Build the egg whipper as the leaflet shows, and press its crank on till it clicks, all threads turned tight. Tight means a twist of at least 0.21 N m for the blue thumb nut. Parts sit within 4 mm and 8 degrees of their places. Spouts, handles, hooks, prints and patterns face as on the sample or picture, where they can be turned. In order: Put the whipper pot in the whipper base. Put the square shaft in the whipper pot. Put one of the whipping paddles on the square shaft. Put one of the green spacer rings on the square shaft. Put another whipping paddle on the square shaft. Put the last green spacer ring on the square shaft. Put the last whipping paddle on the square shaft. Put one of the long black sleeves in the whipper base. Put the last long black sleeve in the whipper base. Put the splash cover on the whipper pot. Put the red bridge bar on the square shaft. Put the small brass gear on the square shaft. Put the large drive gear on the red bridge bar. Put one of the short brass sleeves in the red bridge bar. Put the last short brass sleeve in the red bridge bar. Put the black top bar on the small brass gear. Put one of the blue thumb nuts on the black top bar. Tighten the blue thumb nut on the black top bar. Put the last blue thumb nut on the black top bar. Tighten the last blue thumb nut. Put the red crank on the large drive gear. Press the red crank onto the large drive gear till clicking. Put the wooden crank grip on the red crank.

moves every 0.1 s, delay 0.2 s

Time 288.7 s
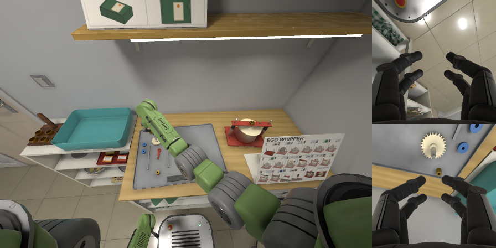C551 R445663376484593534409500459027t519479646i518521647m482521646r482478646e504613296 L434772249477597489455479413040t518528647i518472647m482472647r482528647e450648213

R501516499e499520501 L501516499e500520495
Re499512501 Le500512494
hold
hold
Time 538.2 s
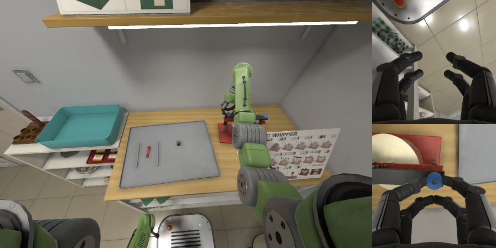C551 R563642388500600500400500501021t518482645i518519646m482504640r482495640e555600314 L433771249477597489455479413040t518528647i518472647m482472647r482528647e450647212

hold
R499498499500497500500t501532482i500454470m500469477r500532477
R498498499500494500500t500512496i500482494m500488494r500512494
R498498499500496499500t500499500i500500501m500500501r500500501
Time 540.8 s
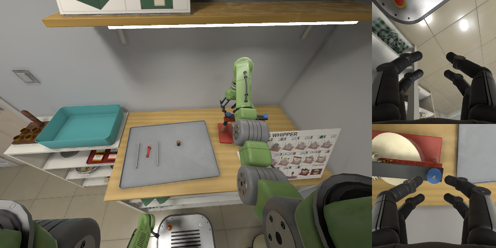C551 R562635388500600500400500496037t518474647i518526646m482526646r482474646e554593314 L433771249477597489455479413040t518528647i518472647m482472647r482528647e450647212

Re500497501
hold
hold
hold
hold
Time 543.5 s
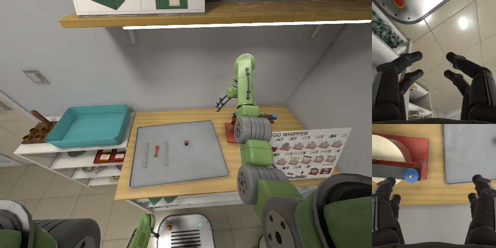C551 R562633388499600500400499495126t518426646i518574647m482574646r482426647e552592314 L432771249476596489455479413040t518528647i518472647m482472647r482528647e447647212

hold
hold
hold
R492503495t500506500i500495500m500495500r500505500
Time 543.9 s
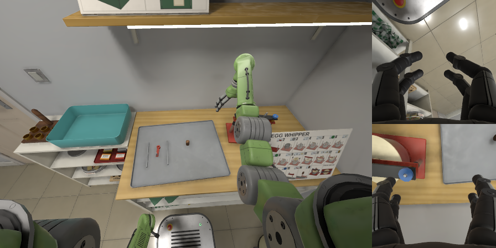C551 R563633388500600500400500495126t518426646i518574647m482574646r482426647e556592314 L434772249477597489455479413040t518528647i518472647m482472647r482528647e451647212

R479507491t500511500i500489500m500489500r500511500e490505492
R464513485t500512500i500489500m500488500r500511500e483509485 Le500498502
R455516481t500510500i500489500m500489500r500510500e479515483
R450519479t500507500i500489500m500489500r500510500
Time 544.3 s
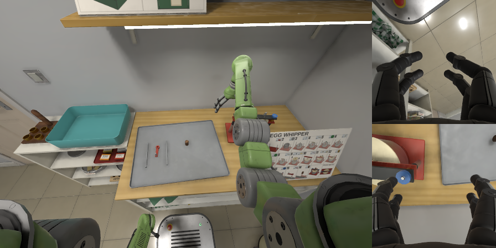C551 R557635386500600500400500495117t518434647i518566647m482566647r482434647e550594311 L433772249477597489455479413040t518528647i518472647m482472647r482528647e449648212

R450519479500501500500t500505500i500489500m500489500r500510500
R451519479t500505500i500489500m500489500r500510500
R452519479t500506500i500489500m500489499r500510500
R451519480499501501500t500507500i500489496m500489495r500510498
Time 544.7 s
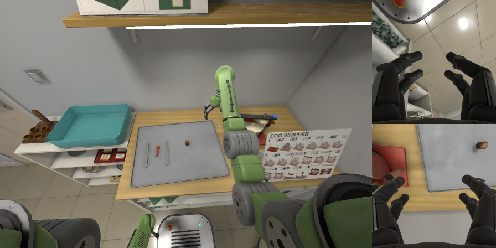C551 R537643378501600500400501496094t518443647i518553647m482553647r482446647e542602303 L434772249477597489455479413040t518528647i518472647m482472647r482528647e450648213

R450520480t500508500i500489491m500488490r500511494
R451520480t500508499i500488485m500487485r500511488
R451519479500501501500t500509496i500489487m500489488r500512485
R452519479t500509492i500489492m500490493r500511489
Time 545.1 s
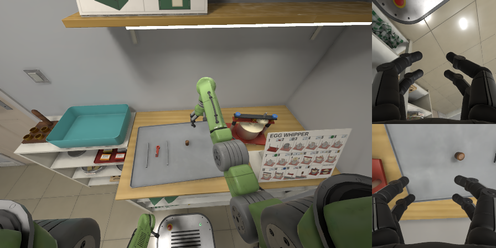C551 R516652370500600500400500497071t518452647i518539641m482538640r482459644e533607296 L434772249477597489455479413040t518528647i518472647m482472647r482528647e450648213

R451519479500501501500t500509489i500489497m500490498r500511494
R451519479t500512487i500494499m500495499r500510498e480510491
R451519479500501500500t500510492i500495500m500495500r500505500e480510493
R451519480t500508496i500497500m500497500r500505500
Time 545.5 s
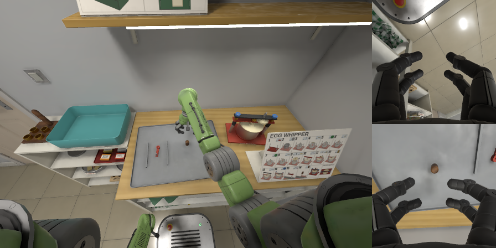C551 R496660362500600500400500499046t518464637i518525631m482525631r482473631e525611292 L434772249477597489455479413040t518528647i518472647m482472647r482528647e450648213

R452519480t500506499i500497500
R452519479500501501500t500505499r500502500
R452519479t500504500
R455517481t500506499i500495498m500495498r500505498
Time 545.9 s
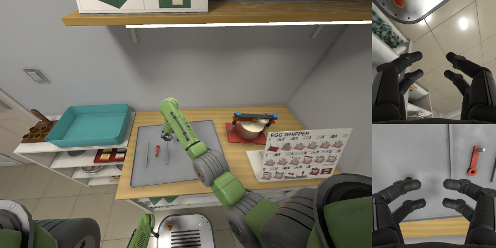C551 R475667353501600499400501500031t518475631i518522631m482522631r482479631e516612289 L434771249477597489455479413040t518528647i518472647m482472647r482528647e450647212

R460515483t500502500i500499500m500499500r500501500
R471511488t500503498i500495498m500494498r500505498
R481507492t500499500i500502501m500502501r500498501
R492503495
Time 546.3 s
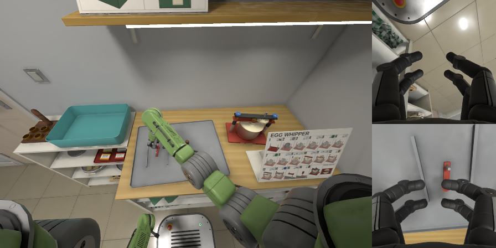C551 R457675346501600499400501501024t518480630i518519630m482519630r482481630e508611289 L434771249477597489455479413040t518528647i518472647m482472647r482528647e450647212

Rt500499501
hold
hold
hold
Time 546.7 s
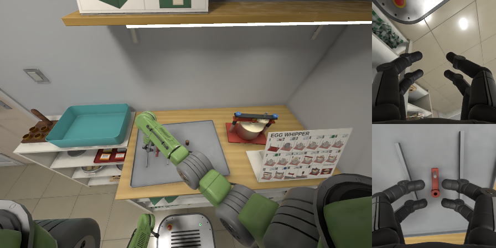C551 R454676344500600500400500501025t518479630i518520631m482520630r482480630e507611288 L434771249477597489455479413040t518528647i518472647m482472647r482528647e450647212

hold
R501500500
hold
R501499500
hold
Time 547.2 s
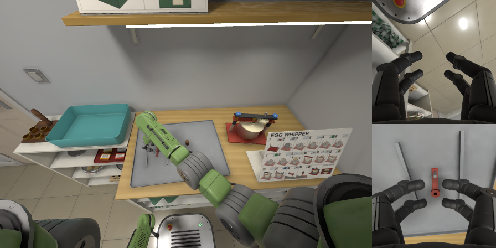C551 R454676345500600500400500501026t518479631i518520631m482521631r482480631e507611289 L434771249477597489455479413040t518528647i518472647m482472647r482528647e450647212

R501499499
R501501499
R500506499
R499512500
R500516499
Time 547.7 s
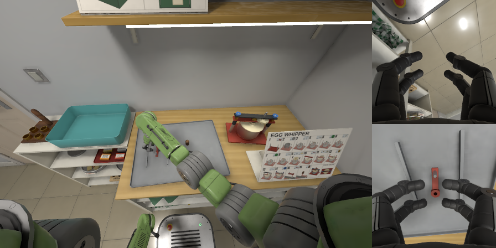C551 R453677345500600500400500501026t518479631i518520631m482521631r482480631e506611289 L434771249477597489455479413040t518528647i518472647m482472647r482528647e450647212

R500517500501500500500
R501523499
R501527499
R501523499
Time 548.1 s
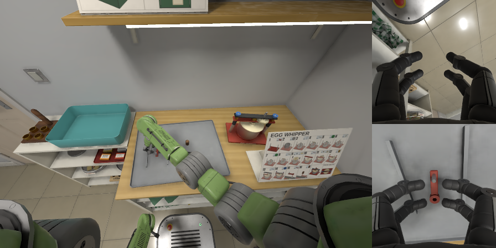C551 R453685345500600500400500501026t518479631i518521631m482521631r482480631e506614289 L434771249477597489455479413040t518528647i518472647m482472647r482528647e450647212

R500514499
R501506499
hold
R501501499
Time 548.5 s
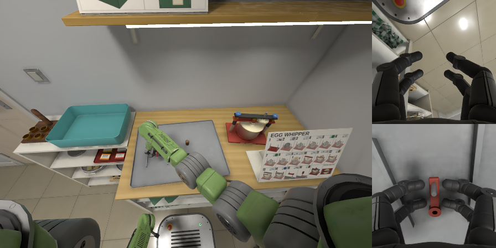C551 R453692345500600500400500501025t518479630i518520630m482521630r482480630e505615290 L434771249477597489455479413040t518528647i518472647m482472647r482528647e450647212

Rt500504500i500498500m500498500r500503500
Rt500506500i500495500m500495500r500505500
hold
Ri500496500m500495500r500505500
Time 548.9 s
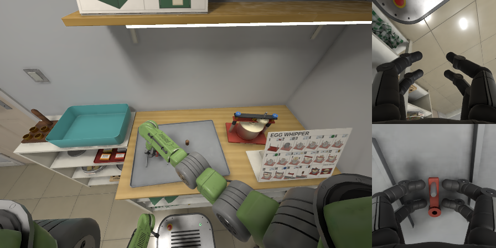C551 R453692345500600500400500501021t518482630i518519630m482519630r482482630e505615290 L434771249477597489455479413040t518528647i518472647m482472647r482528647e450647212

Rt500502500i500496500m500496500r500504500
Ri500496501m500496501r500504501
Rt500499500i500499500m500499500r500501500
Rt500502498i500495497m500494497r500506497
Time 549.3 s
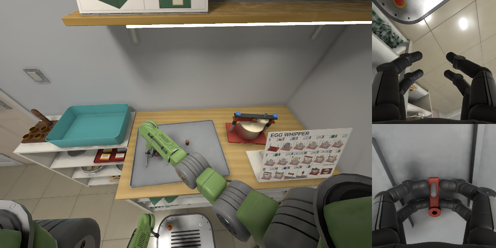C551 R453692345500600500400500501014t518485630i518515630m482515631r482485631e505615290 L434771249477597489455479413040t518528647i518472647m482472647r482528647e450647212

Rt500505496i500491494m500490494r500510494
Rt500507496i500489494m500489493r500512493
Rt500506497i500491495m500490494r500511494
Rm500490495
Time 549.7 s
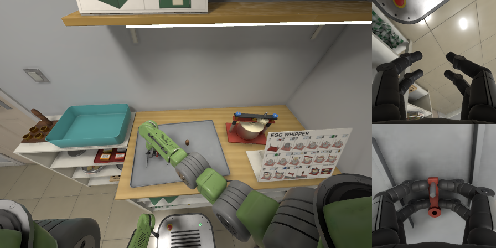C551 R453692345500600500400500501012t518486629i518513629m482514629r482486629e505615290 L434771249477597489455479413040t518528647i518472647m482472647r482528647e450647212

R501499499
R501496499
R501492499
R501486499
R501483499
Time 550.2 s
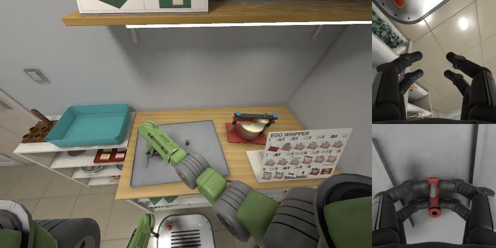C551 R453691345500600500400500500011t518486629i518513629m482514629r482486629e505615289 L434771249477597489455479413040t518528647i518472647m482472647r482528647e450647212

R501482499
R501486499
R501502499
R501516499
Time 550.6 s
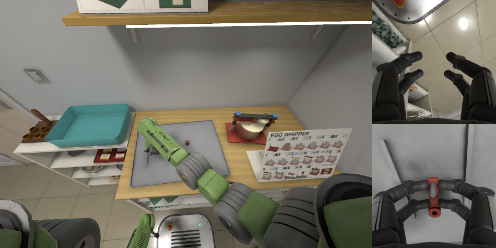C551 R453685345500600500400500501011t518486629i518513629m482514629r482486629e506614289 L434771249477597489455479413040t518528647i518472647m482472647r482528647e450647212

R501503499
R501480500
R501474499
R502481499
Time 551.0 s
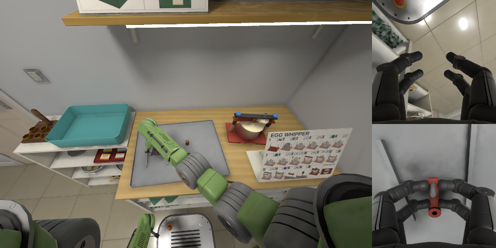C551 R453685345500600500400500501011t518486629i518513629m482514629r482486629e506613289 L434771249477597489455479413040t518528647i518472647m482472647r482528647e450647212

R501490499
hold
hold
R511496499500501500500e508507496
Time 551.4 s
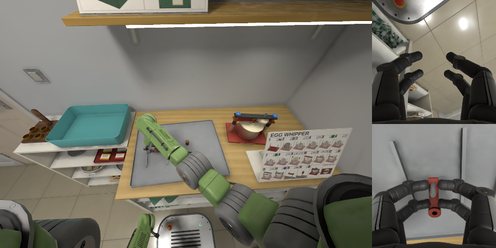C551 R453680345500600500400500501011t518486629i518513629m482514629r482486629e506612289 L434771249477597489455479413040t518528647i518472647m482472647r482528647e450647212

R524493498500502500500
R539489497500504500500
R549485497500506500500
R554484498500508500500
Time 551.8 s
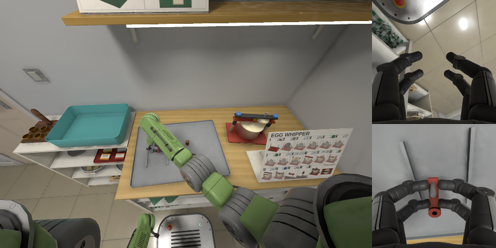C551 R462677345500600500400500504011t518486629i518513629m482514629r482486629e513615286 L434771249477597489455479413040t518528647i518472647m482472647r482528647e450647211

R555484499500510500500
R555484500499511500500
R555484500499513499500
R554483501499515499500e524499489
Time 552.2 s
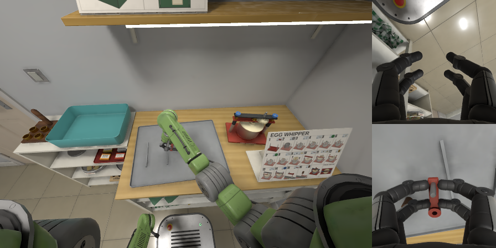C551 R483671345499600501401499517011t518486629i518513629m482514629r482486629e525618280 L434771249477597489455479413040t518528647i518472647m482472647r482528647e450647212

R554484501500517499500e522498491
R553484503500518499500e520496492
R551485503499519499500e518495495
R548485504499519500500e515493497 Le500499501
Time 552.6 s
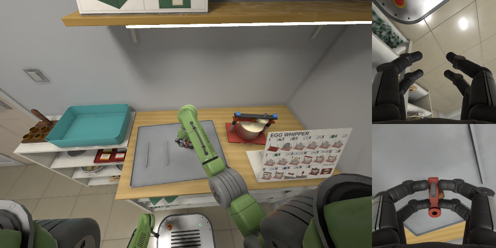C551 R506665345499600501408499539011t518486629i518513629m482514629r482486629e535618275 L434772249477597489455479413040t518528647i518472647m482472647r482528647e450648213

R545487505500520499500
R542487506500520499500
R541487506500519499500
R540487506500519500500
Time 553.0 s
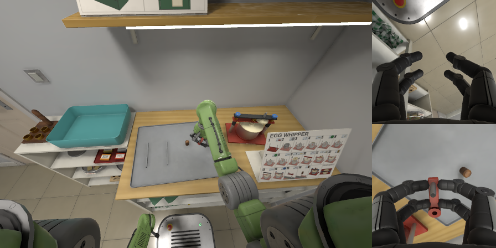C551 R524660348499600501423499563011t518486629i518513629m482514629r482486629e541615274 L434772249477597489455479413040t518528647i518472647m482472647r482528647e450648213

R539487507500519500500
R540487509500519499500
R540487510500519499500e511494511
R541486511500519499500e512496514
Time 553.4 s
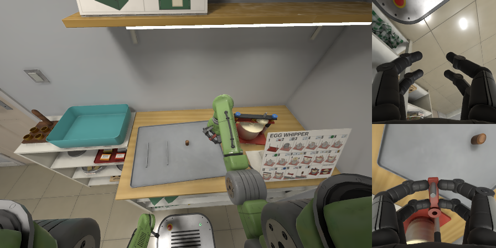C551 R541654351499600500443499582011t518486629i518513629m482514629r482486629e546610277 L434772249477597489455479413040t518528647i518472647m482472647r482528647e450648213

R542486512500519500500e514493515
R545485513500519500500e516489517
R547484515500519499500e517484518
R548483517500518499500 Le500501499
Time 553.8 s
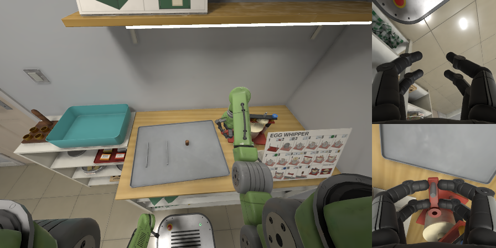C551 R559649357499600500467500595011t518486629i518513629m482514629r482486629e551607283 L434772249477597489455479413040t518528647i518472647m482472647r482528647e450648213

R549483519501516499500
R550483519501514500500
R549482520501513500500
R548483521501511499500
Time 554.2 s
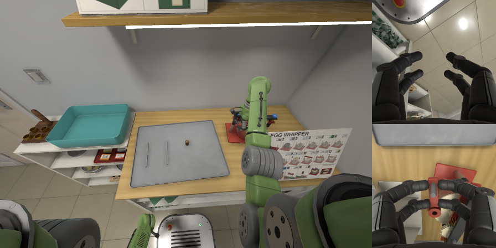C551 R579642365499600500491500600011t518486629i518513629m482514629r482486629e560599293 L433771249477597489455479413040t518528647i518472647m482472647r482528647e450647212

R548483522501509499500
R545484520501507499500
R539485518501505499500e523482523
R529489514501504499500e518488518
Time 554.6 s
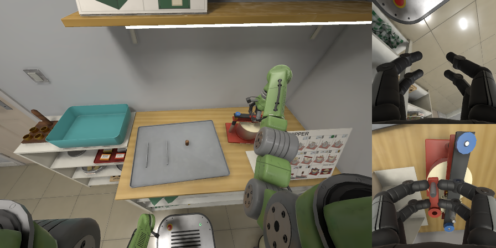C551 R599635373499600499505501600011t518486629i518513629m482514629r482486629e571589304 L433771249477597489455479413040t518528647i518472647m482472647r482528647e449647212

R519492509e512493512 Le500499502
R508495504
R501497501501500499500
hold
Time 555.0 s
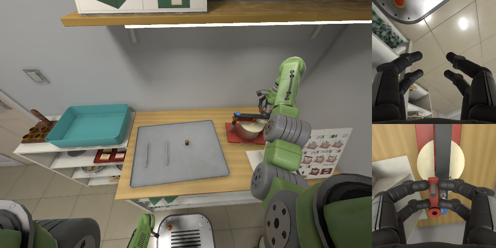C551 R608632378499600500509500600011t518486629i518513629m482514629r482486629e577585309 L433771249477597489455479413040t518528647i518472647m482472647r482528647e449647212

hold
hold
hold
R498499499
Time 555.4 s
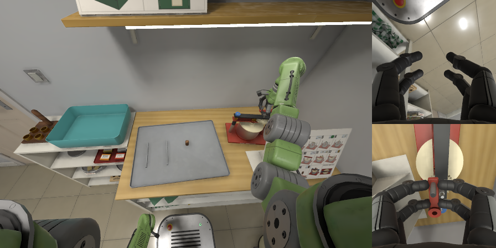C551 R608632378500600500509500600011t518486629i518513629m482514629r482486629e577586309 L433772249477597489455479413040t518528647i518472647m482472647r482528647e449647212

R497499499
hold
hold
hold
R497500503
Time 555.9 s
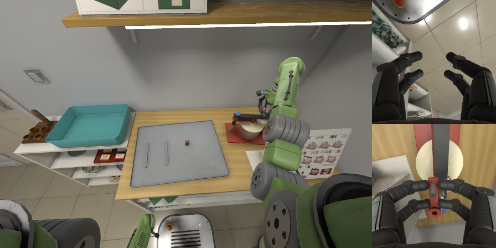C551 R608633378500600500509500600011t518486629i518513629m482514629r482486629e577586309 L433772249477597489455479413040t518528647i518472647m482472647r482528647e449647212

R496500507
R497500504
R500499498
R498503501
R496508507
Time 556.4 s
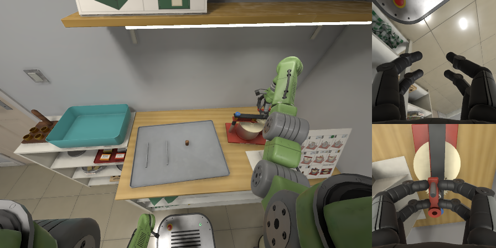C551 R607633380500600500509500600011t518486629i518513629m482514629r482486629e576585310 L433772249477597489455479413040t518528647i518472647m482472647r482528647e449647212

R496510507
R498508503
hold
hold
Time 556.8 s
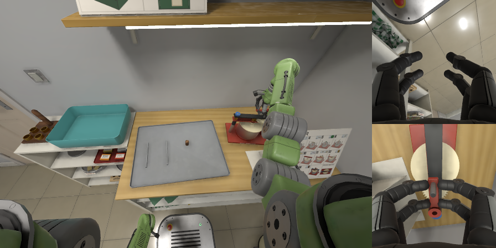C551 R606637382500600500509500600011t518486629i518513629m482514629r482486629e576586312 L433772249477597489455479413040t518528647i518472647m482472647r482528647e449647212

hold
hold
hold
hold
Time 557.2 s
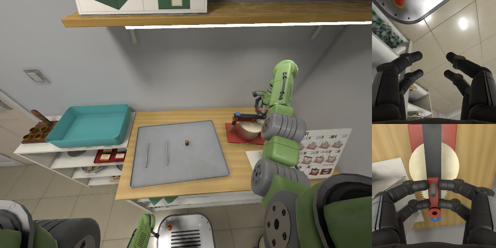C551 R606637383500600500509500600011t518486629i518513629m482514629r482486629e576586312 L433772249477597489455479413040t518528647i518472647m482472647r482528647e449647212

R498499500
R498500499500500499500
R499501499
R499502498
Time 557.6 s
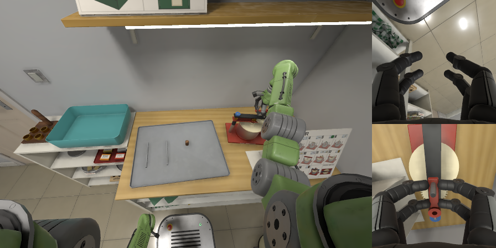C551 R606637383500600500509500600011t518486629i518513629m482514629r482486629e576587312 L433772249477597489455479413040t518528647i518472647m482472647r482528647e449647212

R499502499
hold
R499499499
R499498499
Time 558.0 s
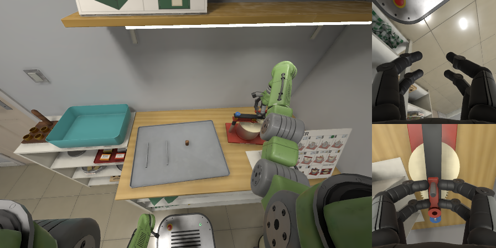C551 R606639383501600500509500600011t518486629i518513629m482514629r482486629e576587312 L433772249477597489455479413040t518528647i518472647m482472647r482528647e449647212

R499500499
R499502499
R499502498
hold
hold
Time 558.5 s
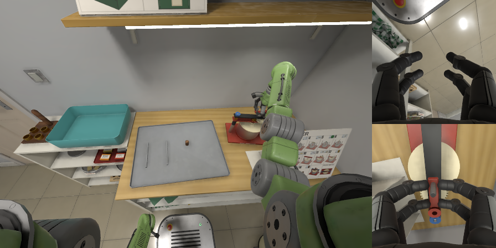C551 R606639383501600500509500600011t518486629i518513629m482514629r482486629e576588312 L433772249477597489455479413040t518528647i518472647m482472647r482528647e449647212

R499499499
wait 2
R499500499
R499501499
R500502498t500503499i500493498m500492496r500509496
Rt500501500i500498500m500497499r500503499
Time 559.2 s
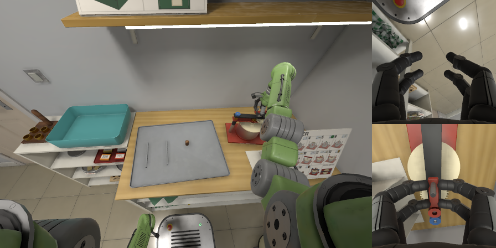C551 R606640383501600500509500600011t518486629i518513629m482514629r482486629e576588312 L433772249477597489455479413040t518528647i518472647m482472647r482528647e449647212

Rt500499500i500501500m500501500r500499500
R499499499
Rt500498499i500502499m500502499r500498499
Rt500498500i500502500m500502500r500498500
Rt500495500i500505500m500505500r500495500
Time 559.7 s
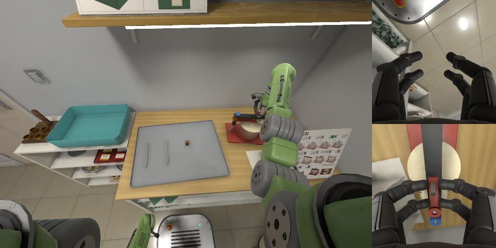C551 R607641383501600500509500600014t518484630i518515630m482515630r482485630e576589312 L433772249477597489455479413040t518528647i518472647m482472647r482528647e449647212

Rt500496501m500505501r500495501
Ri500504501
hold
hold
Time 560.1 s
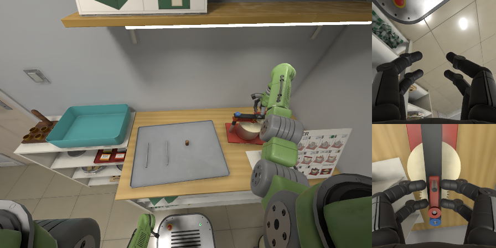C551 R606641383501600500509500600023t518480630i518519630m482520630r482480630e576589312 L433772249477597489455479413040t518528647i518472647m482472647r482528647e449647212

hold
Ri500501500
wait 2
R506496498
R514494497
R527490496
R531489496
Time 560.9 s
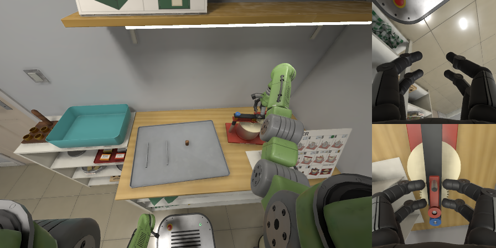C551 R608640383501600500509500600026t518479630i518521630m482521630r482479630e578587312 L433772249477597489455479413040t518528647i518472647m482472647r482528647e450647212

R510495498500499500500
R484504500
R479505501500499500500
R491500500
